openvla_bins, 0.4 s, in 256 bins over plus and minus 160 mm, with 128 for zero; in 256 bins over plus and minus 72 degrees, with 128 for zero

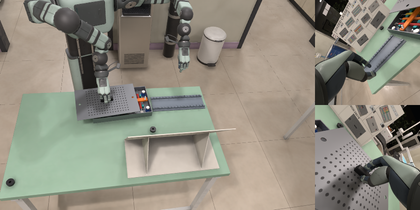R -247 -30 1234, -10 63 77, 21 77 -60, 10, tips 12 28 104, 20 51 105, 6 52 105, -8 36 47. L 121 -194 1354, -9 64 76, -16 -77 62, 7, tips 12 -25 105, 13 -53 106, 5 -37 62, -8 -34 55. Base. Camera 1048, 11 -64 -77

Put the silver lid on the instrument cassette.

169 115 150 128 127 126 0 129 128 128 128 128 128 128 128 128 128 128 128 128 128 128 128 128 128 23 128 128 128 128 128 128 128 128 128 128 128 128 128 128 128
